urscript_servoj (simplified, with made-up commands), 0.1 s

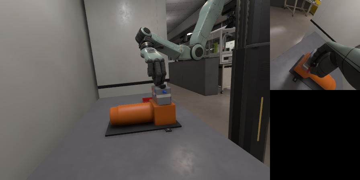R joints -34 22 92 38 -104 -68, 443 391 181, 1 0 -100, -42 91 0, 26, tips 19 34 148, 31 79 150, 8 78 150, -13 48 80. Torso joints 771. Camera 391 964 260, 27 -94 -19, -96 -26 -10
servoj([-0.5879, 0.3921, 1.6059, 0.6572, -1.8132, -1.1938])
rq_move(198)
set_thumb([0.019, 0.034, 0.148])
set_index([0.031, 0.079, 0.150])
set_middle([0.008, 0.078, 0.150])
set_ring([-0.013, 0.048, 0.080])
set_torso([0.771])

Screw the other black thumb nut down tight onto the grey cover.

servoj([-0.5864, 0.4333, 1.5417, 0.6878, -1.8764, -1.2979])
rq_move(217)
set_thumb([0.019, 0.038, 0.149])
set_index([0.031, 0.073, 0.150])
set_middle([0.008, 0.072, 0.150])
